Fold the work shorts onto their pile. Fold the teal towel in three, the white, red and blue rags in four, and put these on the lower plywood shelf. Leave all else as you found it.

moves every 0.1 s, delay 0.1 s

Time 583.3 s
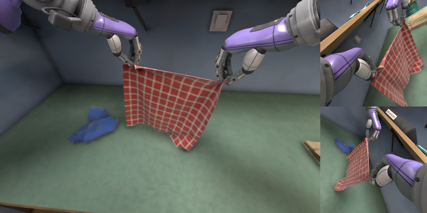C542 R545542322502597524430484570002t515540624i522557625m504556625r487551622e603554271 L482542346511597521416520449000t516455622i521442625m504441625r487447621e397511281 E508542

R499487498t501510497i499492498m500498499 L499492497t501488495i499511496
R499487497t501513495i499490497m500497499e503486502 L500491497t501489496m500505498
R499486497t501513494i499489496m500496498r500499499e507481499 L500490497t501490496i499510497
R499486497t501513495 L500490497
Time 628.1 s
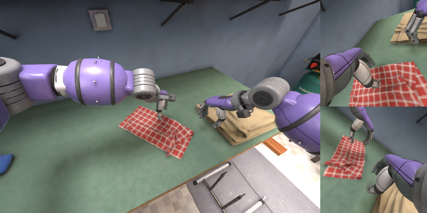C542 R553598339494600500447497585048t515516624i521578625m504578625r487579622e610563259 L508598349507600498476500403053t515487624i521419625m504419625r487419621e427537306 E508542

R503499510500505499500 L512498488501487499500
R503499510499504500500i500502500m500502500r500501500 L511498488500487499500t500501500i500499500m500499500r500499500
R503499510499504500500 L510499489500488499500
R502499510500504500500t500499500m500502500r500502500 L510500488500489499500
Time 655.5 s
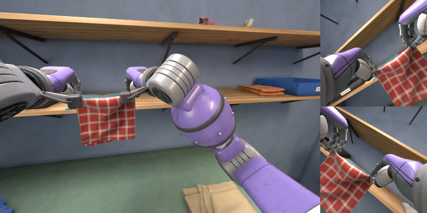C518 R481524356468571563464429561000t515544622i522558625m504558624r488554622e556562322 L445524340482571568514570430000t515456622i521441625m504442623r488445621e399549267 E480518

hold
hold
hold
hold
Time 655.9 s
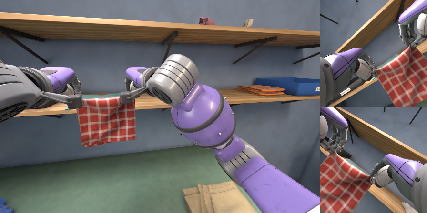C518 R481524355468571563464429561000t515544622i522558625m504558624r488554622e556562322 L445524340482571568514570430000t515456622i521441625m504442623r488445621e399549267 E480518

hold
hold
B501500498
B506500489
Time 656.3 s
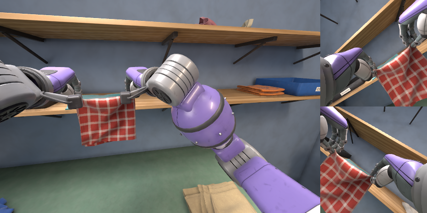C518 R481524355468571563464429561000t515544622i522558625m504558624r488554622e556562322 L445524340482571568514570430000t515456622i521441625m504442623r488445621e399549267 E480518

B515500474
B524500459
B532499445
B538499436
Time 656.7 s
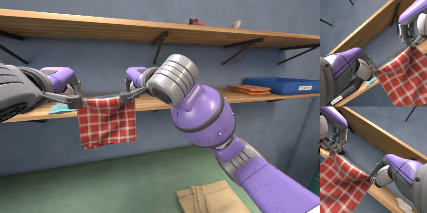C518 R481524356468570563464429561000t515544622i522558625m504558624r488554622e555562322 L445524340482571568514570430000t515456622i521441625m504442623r488445621e399549264 E480518

B541498430
B541498429
B539498432
B535499439
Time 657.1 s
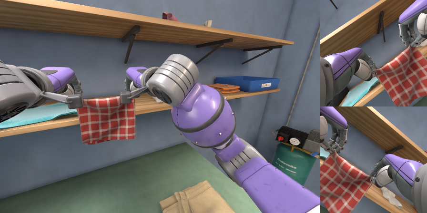C518 R481524355468571563464429561000t515544622i522558625m504558624r488554622e555562321 L445524340482571568514570430000t515456622i521441625m504442623r488445621e399549262 E480518

B528499450
B520500464
B512500479
hold
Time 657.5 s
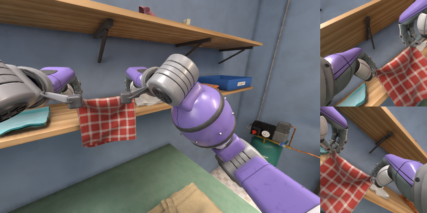C518 R481524355468571563464429561000t515544622i522558625m504558624r488554622e557562321 L445524340482571568514570430000t515456622i521441625m504442623r488445621e399549266 E480518

hold
hold
hold
hold
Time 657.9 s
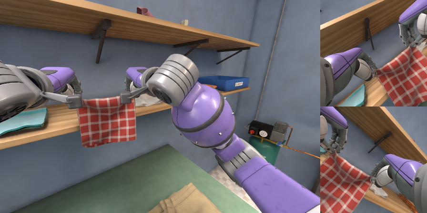C518 R481524356468571563464429561000t515544622i522558625m504558624r488554622e556562322 L445524340482571568514570430000t515456622i521441625m504442623r488445621e399549267 E480518

hold
hold
hold
hold
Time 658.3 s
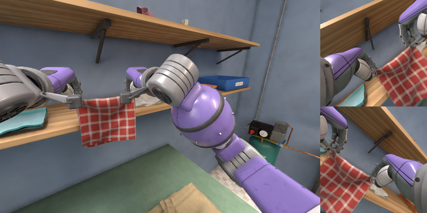C518 R481524355468571563464429561000t515544622i522558625m504558624r488554622e556562322 L445524340482571568514570430000t515456622i521441625m504442623r488445621e399549267 E480518

hold
hold
hold
hold
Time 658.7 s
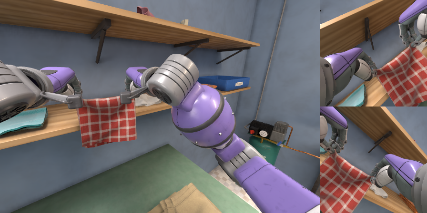C518 R481524355468571563464429561000t515544622i522558625m504558624r488554622e556562322 L445524340482571568514570430000t515456622i521441625m504442623r488445621e399549267 E480518

hold
hold
hold
hold
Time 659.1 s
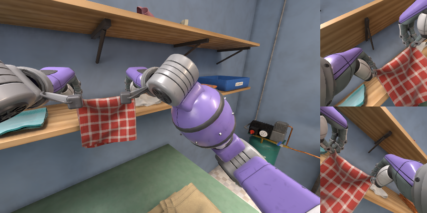C518 R481524355468571563464429561000t515544622i522558625m504558624r488554622e556562322 L445524340482571568514570430000t515456622i521441625m504442623r488445621e399549267 E480518

hold
hold
hold
R507501505500499500500 L508501503500499500500
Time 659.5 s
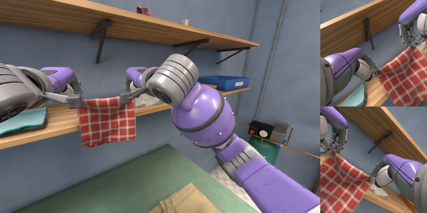C518 R481524355468571563464429561000t515544622i522558625m504558624r488554622e556562322 L445524340482571568514570430000t515456622i521441625m504442623r488445621e399549267 E480518

R513502510499497500500 L516502506499497500500
R516502513498496500500 L519502508499496500500
R515503514499496499500 L518503508499496499500
R511504513499496499500 L513504507499496499500
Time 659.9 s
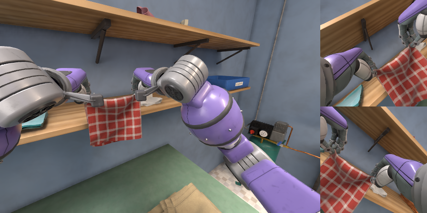C518 R486525359466572561461430561000t515544622i522558625m504558624r488554622e561563320 L451525343479572566517569430000t515456622i521441625m504442623r488445621e404548272 E480518

R508505511499496499500 L511505506499496499500
R505506510498496499500 L507506505498497499500
R501508510497497499500 L504508506497497499500
R496511512497499499500 L498511509497498498500
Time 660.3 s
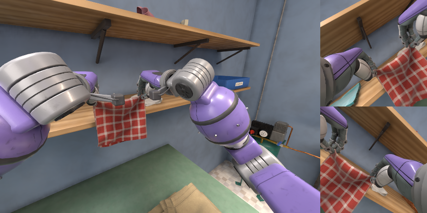C518 R489527364463574557457432560000t515544622i522558625m504558624r488554622e567565319 L455527345477574563522567429000t515456622i521441625m504442623r488445621e410548277 E480518

R492514514496499498500 L493514513496500498500
R490513516495500497500 L489513517495500497500
R489511517495500497500 L488511519495500497500e498502498
R488508519495500497500 L488508520495500497500
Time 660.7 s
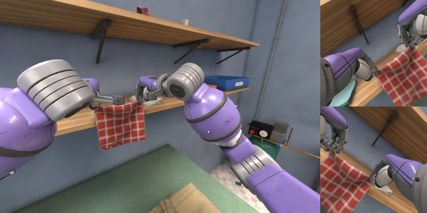C518 R486533370466579551454438564000t515544622i522558625m504558624r488554622e565566319 L453533351479579558525561425000t515456622i521441625m504442623r488445621e411550277 E480518

R488505520495500497500 L488505520495500497500
R487503521494500497500 L488503521494500496500
R487502522494500496500 L487502522494500496500
R487502522494500496500 L486502522494500496500
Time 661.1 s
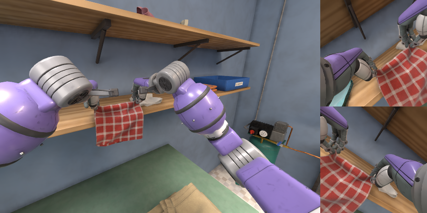C518 R481536380470585543451447569000t515544622i522558625m504558624r488554622e556560322 L447536361483585549529552420000t515456622i521441625m504442623r488445621e412549278 E480518

R487502522494500496500 L487502522494501497500
R487502522495500497500 L488502522495501498500
R488502521496500498500 L488502521497500498500
R489503520 L488502520498499498500
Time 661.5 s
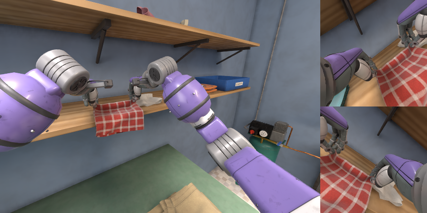C518 R476537388474589536448455573000t515544622i522558625m504558624r488554622e550555323 L442537369487589543530545416000t515456622i521441625m504442623r488445621e414547280 E480518

R489501519499501499500 L489502519498500498500
R490501517498501499500 L490502517498500499500
R490501516498500499500 L490501516499500499500
R491502516499500499500 L490501516499500499500
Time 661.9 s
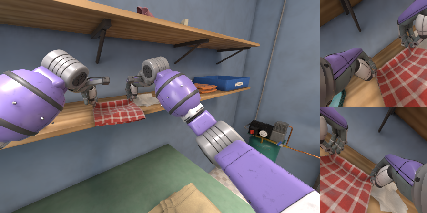C518 R472537396475591533448459575000t515544622i522558625m504558624r488554622e542550324 L438538377489591540531541414000t515456622i521441625m504442623r488445621e417545282 E480518

R492502515499500499500 L492501515499500499500
R492501514499500499500 L493502514498500499500
R492500513499500499500 L492502513
R492501513499500499500 L492501513499500500500
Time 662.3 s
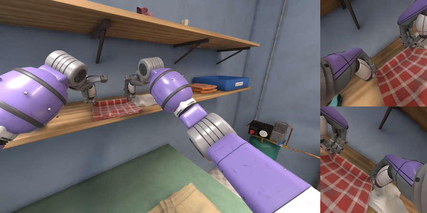C518 R468538403477592531447461575000t515544622i522558625m504558624r488554622e534543323 L434538384491592537532538413000t515456622i521441625m504442623r488445621e422541284 E480518

R493501512 L493501512
R496500508 L496500508
R499500503500501500500 L498500503500500499500
hold
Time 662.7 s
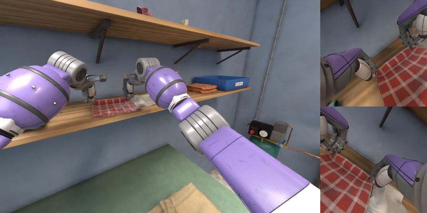C518 R466538406477593530447462576000t515544622i522558625m504558624r488554622e530539322 L432539387491593536532537413000t515456622i521441625m504442623r488445621e424539285 E480518

L501500499500500500500
hold
L500500500
hold
R499499501t501505498i499493497r500501500 L499499501t501496499i499507498m500500501r500498500
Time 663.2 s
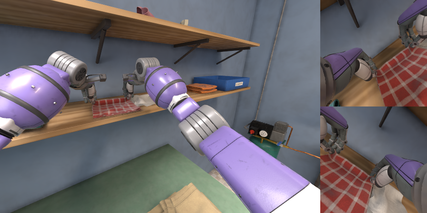C518 R466539406478593530447462576000t515544622i522558625m504558624r488554622e530539322 L432538387491593536532537413000t515456622i521441625m504442623r488445621e424540285 E480518

R498499502t500496501i499499499m500501501r500505500 L499499503t500505501i500501499m500497501r500495500
R498499502500499500500t500488502i499504500m500504501r500508500 L499499503t500513502i500496500m500495502r500492500
R498500503m500503501r500506500 L499500503t500512502i500498500m500496501r500495500
R498499503t500488502i500508501m500505501r500507500 L499499503t500512502i500494501m500495501r500494500
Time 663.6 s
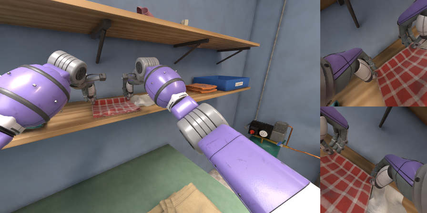C518 R466538407477593530447462576008t515537623i521559625m504561625r488560622e529537322 L432538388491593536532537413009t515463623i521440625m504439625r488439621e425539286 E480518

R498498502t500495501i500503500m500502500r500503500 L499499503t500505501i500497500m500497500r500497500
R499498502t500494500i500505500m500505500r500506500 L499499502t500505500i500495500m500495500r500495500
R499500502 L499499502
Rt500497500r500503500 L499499502500499501500
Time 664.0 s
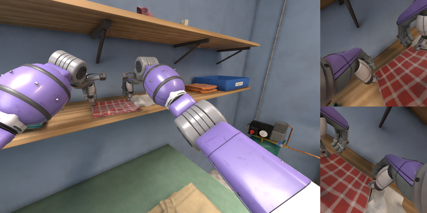C518 R465538408477593530447462576024t515527624i521566625m504566625r488567622e527535321 L431538389491593536532537413024t515472624i521434625m504433625r488433621e426538286 E480518

R499500501
L500500500500500500500r500499500
hold
hold
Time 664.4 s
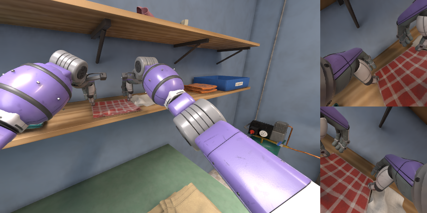C518 R464538408477593530447462576026t515526624i521567625m504567625r488568622e526534321 L431538390490593536532537413026t515473624i521433625m504433625r488432621e427537286 E480518

hold
R501500500
hold
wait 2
R498500503i500501500m500501500 L499500503501500500500t500501500i500499500
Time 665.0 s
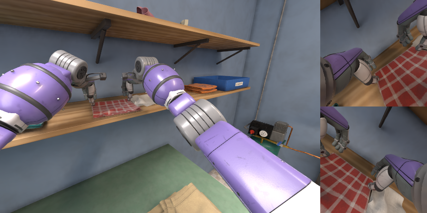C518 R465538408477593530447462576026t515526624i521567625m504567625r488568622e527535321 L431538390491593536532537413026t515473624i521433625m504433625r488432621e426537286 E480518

R497499506501500501500t500499500r500501500 L497500506502500501500t500502500m500499500r500499500
R496498507502500501500i500501500m500501500 L496499508502500502500i500499500
R495499508503500501500i500501500m500502500r500502500 L495499508503500502500i500499500m500499500r500499500
R494499509504500502500t500499500i500501500r500501500 L495499509504500502500i500499500
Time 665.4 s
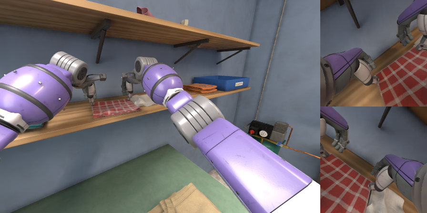C518 R464537410477592531447461575027t515526624i521568625m504568625r488569622e524532320 L430538392489592538532539414028t515475624i521432625m504432625r488431621e428537287 E480518

R494499510505501503500 L494499509505500503500
R495497509507501504500 L496496508506500504500
R497493506508500504500 L496493506507500504500e494502498
R499490503507500504500 L498490504508500504500e492501497
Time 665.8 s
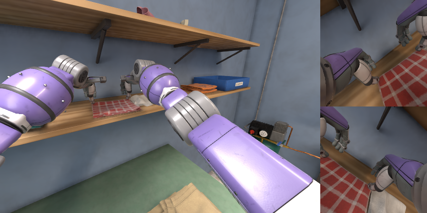C518 R461536415473588540450452572029t515525624i521569625m504570625r488570622e523532320 L428536396485588546530548417029t515475624i521431625m504431625r488431621e428537287 E480518

R500487501506500504500 L500488501507500503500
R500486499506500504500 L501486498506500503500
R501490498504500502500 L501489497504500502500
R501490497503500502500 L502490497503500502500
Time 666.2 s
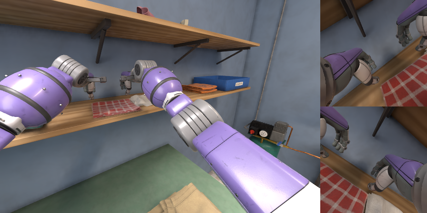C518 R461531415469583547452444567029t515525624i521569625m504570625r488570622e525535321 L427531397481583553527556422029t515475624i521431625m504431625r488431621e426538286 E480518

R502489496503500502500 L503489496503500502500
R504491495503500502500 L503491495503500502500
R504491494503500502500 L503492495503500502500
R503492494503500501500 L503492494
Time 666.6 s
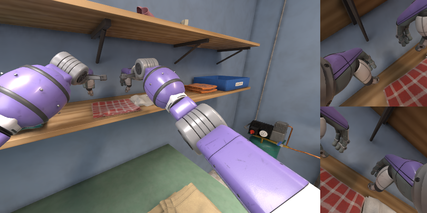C518 R462526414466579551454439564029t515525624i521569625m504570625r488570622e530539322 L428526395479579557525561425029t515475624i521431625m504431625r488431621e423538285 E480518

R503493494502500501500 L504493494502500501500
L502495496
hold
hold
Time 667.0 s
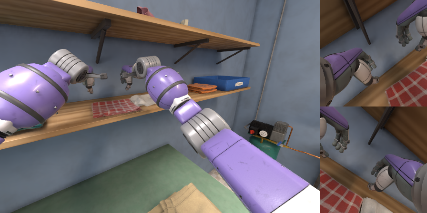C518 R463524412465577553455437563029t515525624i521569625m504570625r488570622e531541323 L429524393478577559525563427029t515475624i521431625m504431625r488431621e422538284 E480518

R500499500
R501499498t500498500i500502500m500501500r500502500 L501500498t500502500i500498500m500498500r500498500
R506498490501500501500e514508503 L505499491501501500500
R512499482501501501500t500497500i500502500m500502500r500502500 L508498482t500503500i500497500m500497500r500497500
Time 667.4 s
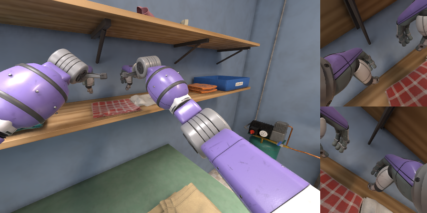C518 R463523411465577553455437563031t515524624i521570625m504570625r488571622e534542323 L430524392478577559525563427031t515476624i521430625m504430625r488430621e421539284 E480518

R516499476501502501500i500502500m500502500r500502500 L509498476501502500500
R517499474500502502500t500498500i500502500m500502500r500502500 L509499473501502500500t501503500i500497500m500497500r500497500
R519498472500502502500t500497500i500503500m500503500r500503500 L508499471502502500500t501503500i500497500m500497500r500497500
R520498470501502501500 L508499469502502500500t500503500
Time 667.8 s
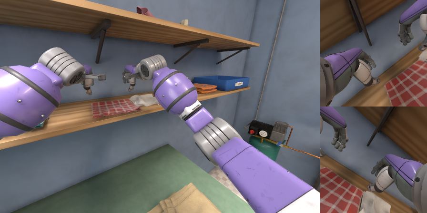C518 R470523401465575555458434563036t514522624i521572625m504572625r487573622e544551324 L433523382479576562523565428037t515479624i521427625m504427625r488427621e414544280 E480518

R522499467501502501500t501496500i500504500m500504500r500504500 L508499466501503500500t500504500i500497500m500497500r500497500e480507485
R524500465500502502500t501498500i500502500m500502500r500502500 L507499464501503500500e479506484
R524500464500501501500t500496500i500503500m500503500r500503500 L505500461501504500500t500503500i500497500m501497500r500497500e479507482
R525501463500500500500t500498500 L503502460501504499500t500502500m501497500r500497500e479508480
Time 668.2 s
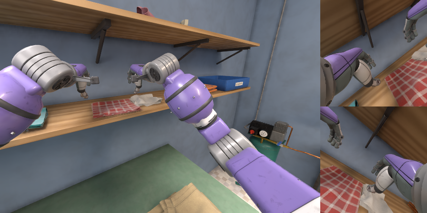C518 R478522388465574558461432563042t515518624i521576626m504576625r487577622e552556323 L436522369481574565520567429043t515482624i521424625m503424625r488424621e407546275 E480518

R525500462501500500500t500496500i500503500m501503500r500503500 L501500459501505500500t500503500i500497500m500497500r500497500
R524502463t500498500 L499502460500505500500
R522502466500499500500t500497500i500503500m500503500r500503500 L497502461500504500500t500503500i500497500m500498500r500498500
R521502469500499501500 L495502463500504500500m500498500r500498500
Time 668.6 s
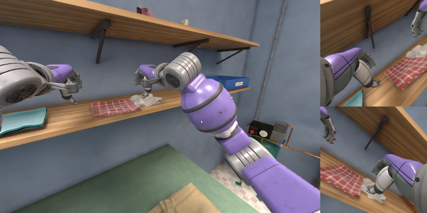C518 R489523370464572559462431562049t515515624i521579626m504579625r487579622e565562320 L437523350486572568514569429050t515485624i521421625m504421625r488420621e396550263 E480518

R519503471t500498500i500502500m500502500r500502500 L495502466500504500500t500502500i500498500m500498500r500498500
R517502473500500500500t500498500i500502500m500502500r500502500 L494502468500504500500t500502500i500498500m500498500r500498500
R515502476t500498500 L494502471500503500500
R514502479 L494503474500503500500
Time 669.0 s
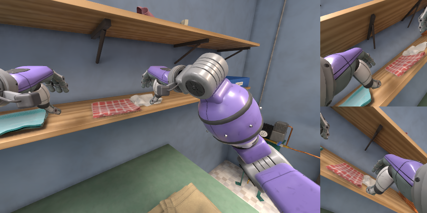C518 R496524358463572559462430561054t515512624i521581626m504582625r487582622e573564317 L434524336490572569510570429055t515488624i521418625m504418625r487418621e389552253 E480518

R509502487 L496502485
R503501496500500500500
hold
hold
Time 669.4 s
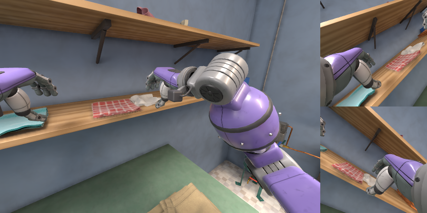C518 R500524353463572559462430561055t515512624i521582625m504582625r487583622e575565317 L433524330491572569509570429056t515488624i521418625m504418625r487418621e387553249 E480518

L500500500
hold
L500500499
R500499500
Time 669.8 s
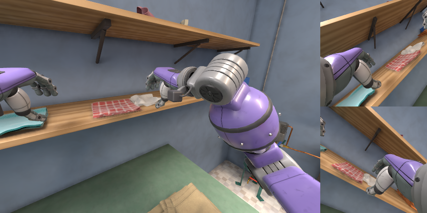C518 R500524353463572559462430561055t515512624i521582625m504582625r487583622e575564317 L433524330491572569509570429056t515488624i521418625m504418625r487418621e387553249 E480518

hold
hold
hold
E506502
E524507
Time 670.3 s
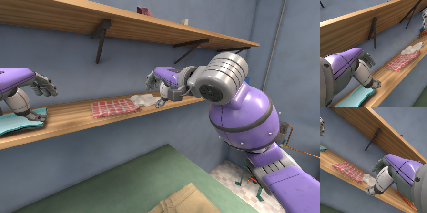C518 R500524353463572559462430561055t515512624i521582625m504582625r487583622e575564317 L433524330491572569509570429056t515488624i521418625m504418625r487418621e387553249 E480518

E552514
E583522
E612529
E636535
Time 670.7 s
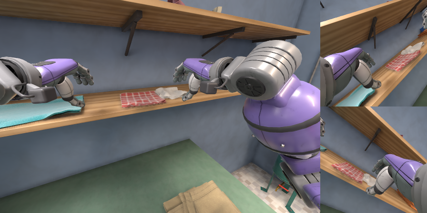C523 R536522349482572568482430569055t515512624i521582625m504582625r487583622e597563292 L465523346512572569488570429056t515488624i521418625m504418625r487418621e398551282 E497522

E653540
E663542
E663542
E656541
